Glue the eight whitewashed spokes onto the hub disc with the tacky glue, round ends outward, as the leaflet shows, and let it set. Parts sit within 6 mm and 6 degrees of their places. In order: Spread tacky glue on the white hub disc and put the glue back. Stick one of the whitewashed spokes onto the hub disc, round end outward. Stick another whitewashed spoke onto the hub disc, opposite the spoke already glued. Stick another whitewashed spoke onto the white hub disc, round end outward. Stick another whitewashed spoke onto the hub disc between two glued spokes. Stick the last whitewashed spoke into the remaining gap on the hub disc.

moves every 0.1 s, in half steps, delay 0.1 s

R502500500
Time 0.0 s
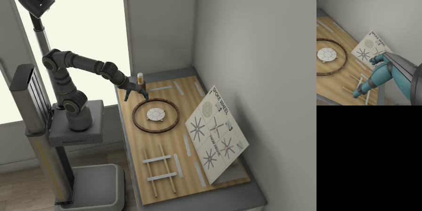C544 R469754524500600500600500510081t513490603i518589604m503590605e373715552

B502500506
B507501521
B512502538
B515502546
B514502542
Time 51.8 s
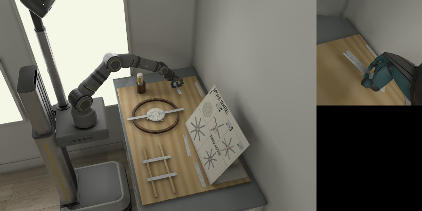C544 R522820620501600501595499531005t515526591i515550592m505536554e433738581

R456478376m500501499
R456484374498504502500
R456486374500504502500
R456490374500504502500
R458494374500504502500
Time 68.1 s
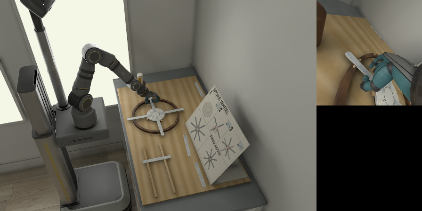C544 R485828597500600500597500525015t514520591i514559592m506536562e413721573

R550444526506500496500
R573448540510500495500
R594458552512500495500
R604470558512500495500
R607478563513500493500
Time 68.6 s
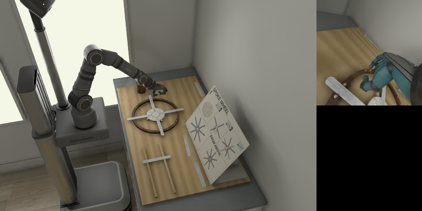C544 R501818606503600507597495525015t514520591i514559592m506536562e419723571

R609486563513500493500
R609494563515502493500
R609500563515500493500
R609508563515500493500
R607514563513500493500
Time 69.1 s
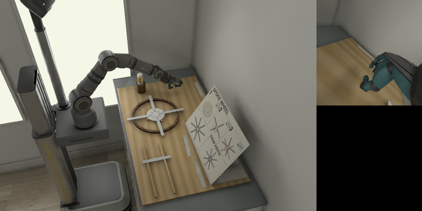C544 R526816621507598517596489524015t514520591i514559592m506536562e435736575

R598526556513500493500
R581538546511500493500
R556544530509500493500
R529540516
R510528507
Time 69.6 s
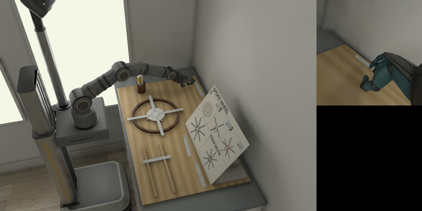C544 R542824630511597523596483523015t514520591i514559592m506536562e446755578

hold
hold
hold
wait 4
R498498498
hold
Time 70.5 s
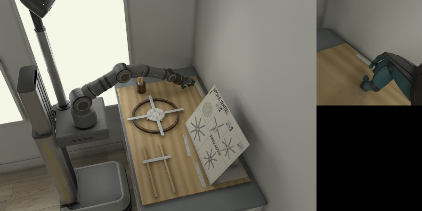C544 R542826631512596524596483523015t514520591i514559592m506536562e447756579

hold
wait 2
Rt511506502i500506502m499500505
Rt531521500i500525507m498508526
Rt540537490i503547500m497544543
Rt532549478i506549491m498581526
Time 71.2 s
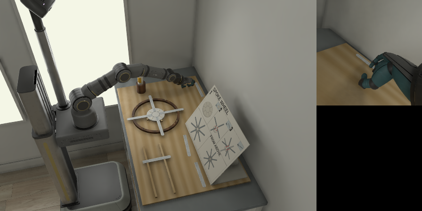C544 R542826630512596524596482523013t533530594i514573598m505538577e447756579

Rt507551470i507537483m500582501
Rt492537476i506518487
Rt488519488i504508492
Rt493506496i502503497m500508493
R500504500t496502499m500505495
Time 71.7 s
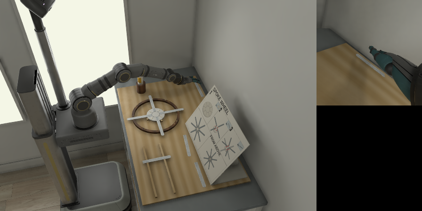C544 R542826630512596524596482523024t549586563i522620582m504625590e447756579

R502528500t498501500
R502552500
R502564498t499500501
R500556498t500501500
R500540498502500500500
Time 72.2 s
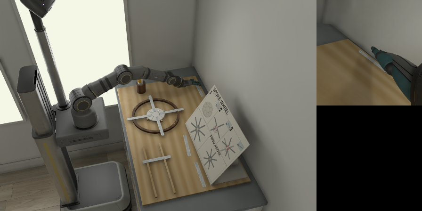C544 R542834631512596524596483523025t547587563i522621581m504629586e448762579

R498524498502500502500
R488508497499500508500t501500500
R473492492497500516500t501500500
R449478488494500528500
R431468483491500539500t501500500
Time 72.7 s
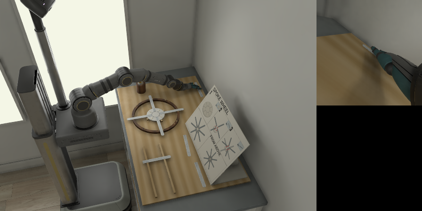C544 R539837630506597523597488523026t548587562i522620581m504630584e448760579

R419468480491500541500t499500500m500498502
R417472479491498535500
R415482479494498524500t499500500m500498503
R419490480m499497503
R433498483t499501500
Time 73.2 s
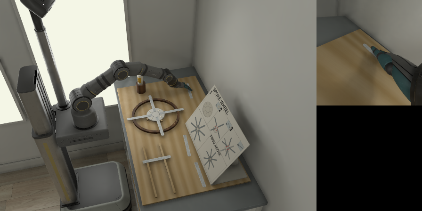C544 R523832626484597518596512523026t548587562i522620581m504630584e444748576

R451498488m499497503
R474488494
R492474497498500500500t501500500
R520460502492500493500
R546454504487498487500m500501499
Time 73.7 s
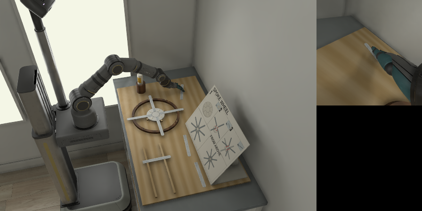C544 R513829624482597517596514523024t547587562i522620581m503627587e438739575

R578464508479498480500t498501500
R600478508478498476500
R592490509480498476500t499500500
R568494505485500483500
R536496503491500489500t501499500
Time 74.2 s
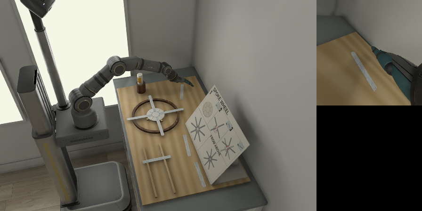C544 R530823625497600503597503524024t546588562i522620581m503628586e441750583

Rt501500500
hold
hold
hold
Rt502498501i500499501m500499501
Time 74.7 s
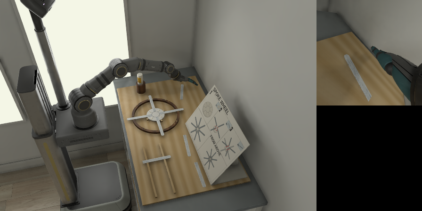C544 R534823625500600500597500523024t547587562i522620581m503628586e442752584

Rt515484510i497492508m500485512
Rt518460526i493481517m500440517
Rt501436537i492473519m501414491
Rt465422535i494476515m502427467
Rt451436520m502463462
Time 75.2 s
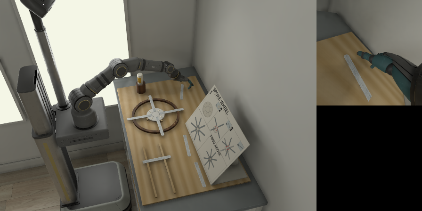C544 R534823625500600500597500523027t555531598i514596601m504545587e442752584

Rt462461506m501491479
Rt482480497i499497501
Rt491491497m500500495
R500500500500504500500t494504499i499494501
R498504500500510500500t496510497i500490499
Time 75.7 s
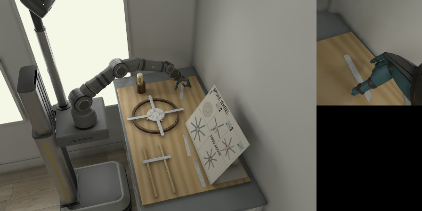C544 R534823625500600500597500523058t515491603i513588604m505537563e442752584

R498506500500514500500t498515491i500485491
R498506500500516500500t499514487i500486487
R498504502500516500500t500511489i500490488
R498504502500514500500t501510494i501490494
R498504500500514500500t501510498i501490499
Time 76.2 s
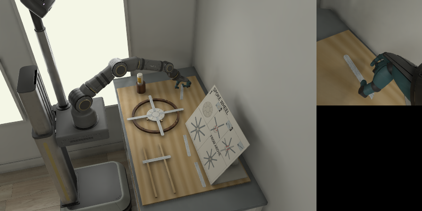C544 R533824626500600500599500512028t513512591i513567591m505537562e440753587

R498504500500514500500t500502499i500498499
R498504500500514500500t500504499i501497499m500500498
R498506502500514500500t500501500i500497500m500499500
R498506498500514500500
R498508500500516500500t500502500m500500501
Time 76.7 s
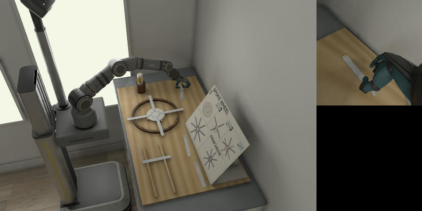C544 R533826626500600500600500501018t514518591i514560591m505536562e439755590

R500506498500516498500t500501500i500499500
R500506498500516500500t500503499i500497499m500500499
R500504498500512500500t500499500i500499500m500501500
Rt500502499i500497499m500500499
Rt500501500i500501500m500500501
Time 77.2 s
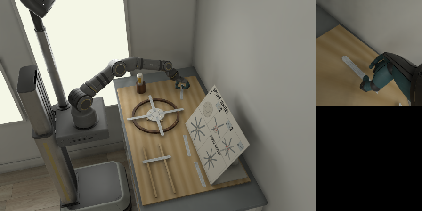C544 R532827626500600500600500491015t514519590i514557591m505537562e439758592

hold
hold
R500514498
R500528498
R500534498
R500528500
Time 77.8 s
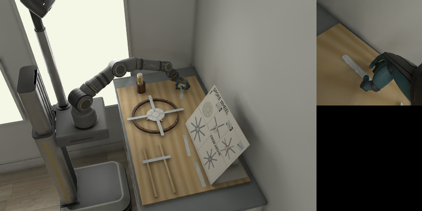C544 R532830626500600500600500491014t514521590i514558591m505536563e439760593

R500518500
hold
R500502498
Ri500501501
Rt500499500
hold
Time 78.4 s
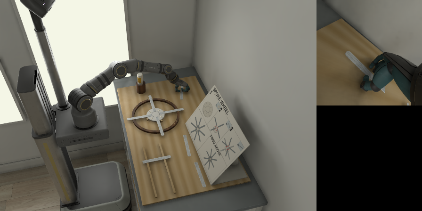C544 R532833626500600500600500491015t514520590i514558591m505536563e440761593

hold
Rt501504501i500496501
hold
Rt501504500i500495500
Rt500503499i500495500
Ri500495500
Rt500502500i500495500
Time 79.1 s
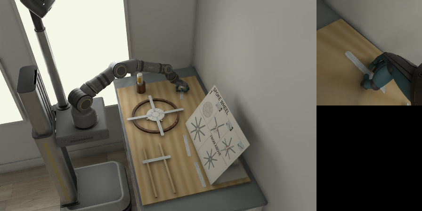C544 R532833626500600500600500491007t514525590i515553591m505536563e440761593

Rt500502500i500496500
Rt500499500i500499500
Rt500501499i500498499m500500499
Rt501503498i501496498m500500497
Rt501505498i501495498
Rm500500497
R500494500t501506498i501494498m500500497
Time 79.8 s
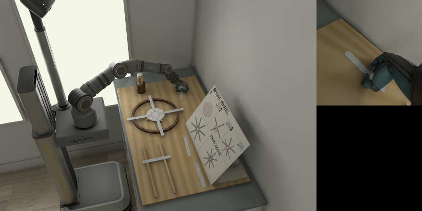C544 R532833626500600500600500491005t515525590i515550591m505537560e440761593

R500480500
R495462492502506500500m500500497
R484446479502514500500
R465444457500522500500
R445448437500528500500t500507497i501494497m500500498
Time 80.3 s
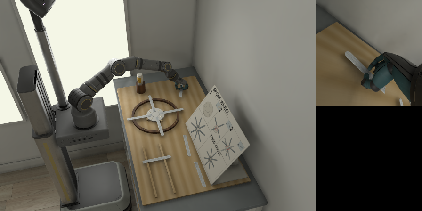C544 R530826623500600500599500484005t515525591i515550592m505537556e436754593

R430460418500532500500
R421472410500532500500
R417484405498534502500m500501498
R417494405498534502500
R424508414498532502500
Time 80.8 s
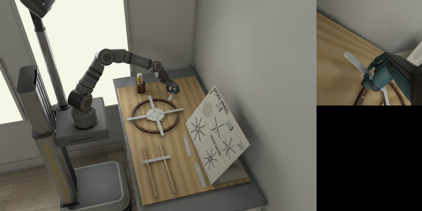C544 R513820605500600501592500460006t515525591i516550592m505537553e421737592

R436522427500528500500
R456530448500522500500
R476532470
R493526487
hold
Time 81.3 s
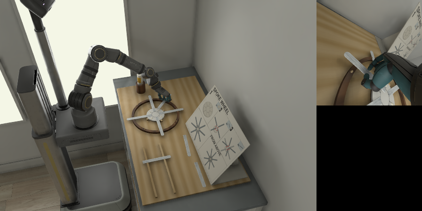C544 R504825594500600501585500448006t515525591i516550592m505538553e416735593

hold
hold
R496510500500502502500
R494520500
R494524498
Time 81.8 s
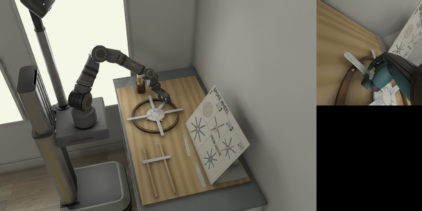C544 R503828594500600500585501447006t515525591i516550592m505538553e416736594

R496520498
R498512496
R496504494
hold
hold
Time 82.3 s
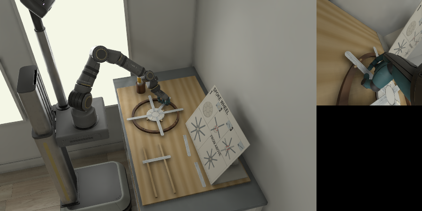C544 R503830594500600501585501447006t515525591i516550592m505538553e417737595

R498502496
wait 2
R500498498
R500492496
hold
R502492494500498500500
R502498496
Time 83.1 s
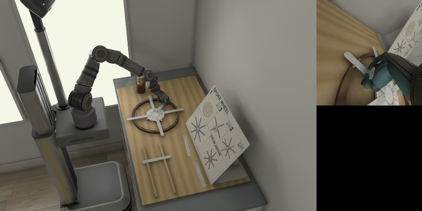C544 R502829593499600500585501447006t515525591i516550592m505538553e416736594

R502504498
R502508498
R502508498
hold
hold
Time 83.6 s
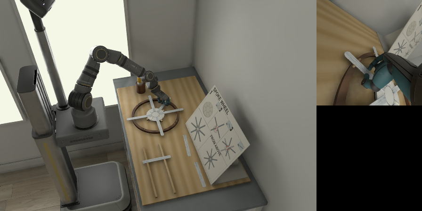C544 R503830593500600500585501448006t515525591i516550592m505538553e417736595

hold
R500498500
R500492500
R502492502500504500500
R504492502500506500500
R504500502500506500500
R502504502
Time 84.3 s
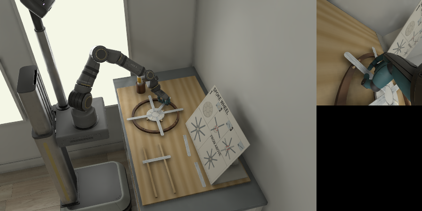C544 R503829594500600500584501446006t515525591i516550592m505538553e417736595

R500508500
R500506498
R500504498
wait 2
Rt500504499i500497499
Rt500500501i500499500
Rt500499500i500501500
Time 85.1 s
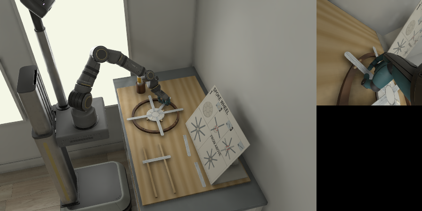C544 R503830594500600500584500445006t514525591i515550592m505538553e417737595

Rt500498500i500502500
Rt500497500i500503500
Rt500496500i500504500
Rt499495500i499507500m500499503
Rt500497500m500499506
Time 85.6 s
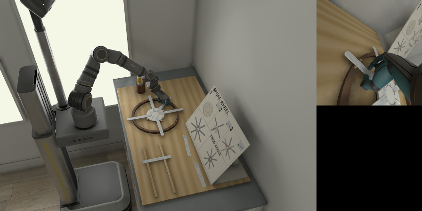C544 R503830594500600500584501445012t514521591i515554592m505537553e417737595

Rt500499500m500498506
Rm500500505
R502494498m500500504
R500486498
R503470492500496498500
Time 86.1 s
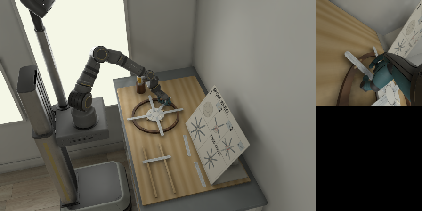C544 R503829594500600500584501445015t514520591i514558592m505536561e417737595

R506454480500490496500
R515448459502482494500
R527456432503474492500
R535470408505472490500
R540482397505470490500
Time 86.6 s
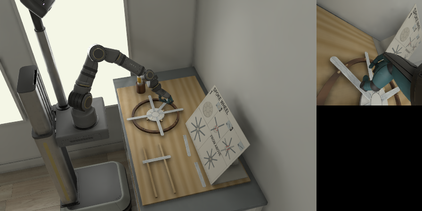C544 R507820584504600502590497457015t514520591i514558592m505536562e416729586

R535488406505474492500
R528490428502478494500
R517490457502486496500
R508494481
hold
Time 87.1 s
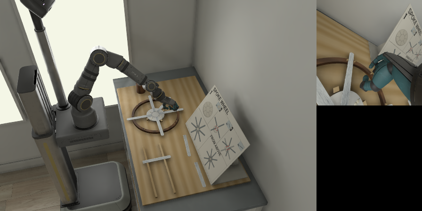C544 R513818569508600505596494471015t514520591i514558592m505536562e421725573

hold
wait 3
R502502498
hold
hold
hold
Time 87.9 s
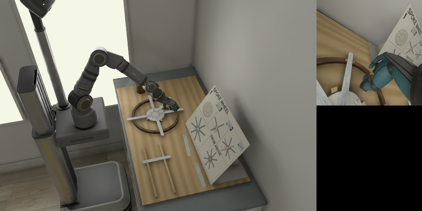C544 R513818569508600505596494471015t514520591i514558592m505536562e422725573

B500499500
B498493500
B494482500
B490468501
B486456501
R500498496 B484447500
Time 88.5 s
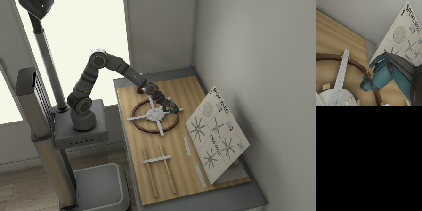C544 R512819563508600505596494471015t514520591i514558592m505536562e421725566

B482441500
B481439500
B481440501
B483444501
B485451501
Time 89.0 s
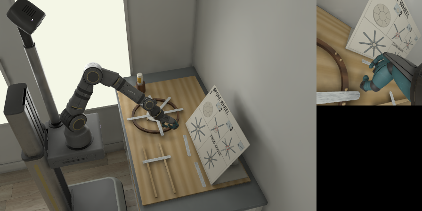C544 R510818528508600505596494471015t514520591i514558592m505536562e419725529

B488461500
B492474500
B496487500
hold
hold
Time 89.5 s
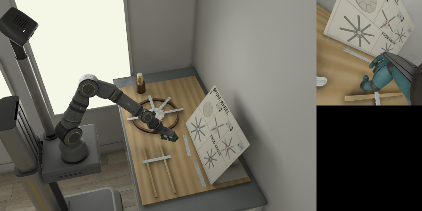C544 R509818513508600506596494471015t514520591i514558592m505536562e418725516

hold
hold
R522504498498490502500
R544506497498480504500
R571508495496470506500
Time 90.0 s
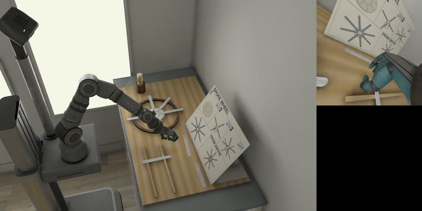C544 R511819513507600505596494474015t514520591i514558592m505536562e421726514

R583504494496466506500
R589506495496462506500
R587510495496462506500
R573522496496466504500
R554532496496470504500
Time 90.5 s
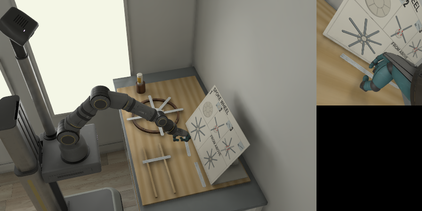C544 R529821512501600502600499501015t514520591i514558592m505536562e436736498

R530534498498480502500
R512530497
R502518498
hold
hold
